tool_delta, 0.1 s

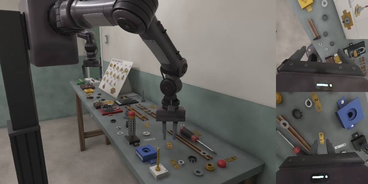R 123 369 693, 0 100 0, -100 0 5, 27. L -330 240 1354, 1 100 0, 100 -1 -6, 110. Base. Camera 411, 0 26 97, 100 1 0

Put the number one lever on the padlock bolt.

R498499519 L500500500 B500500500
